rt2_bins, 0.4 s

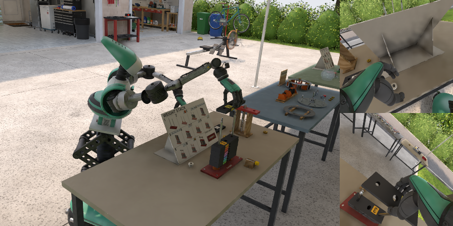R 665 -443 381, 2 2 -100, 77 -63 1, 50, tips 15 13 125, 21 78 125, 4 77 126, -13 76 122, -28 73 109. L 455 40 107, -30 -28 -91, -69 73 0, 48, tips 15 -16 124, 24 -79 125, 6 -79 125, -10 -40 66, -21 -39 60. Base. Camera 202 -1906 907, 9 92 -37, 100 -8 5

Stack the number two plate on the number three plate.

0 128 128 128 128 128 128 162 128 128 128 128 128 128 128 128 128 128 128 128 128 128 128 128 128 128 128 128 128 127 128 128 128 128 128 128 128 128 128 128 128 128 128 128 128 141 138 130
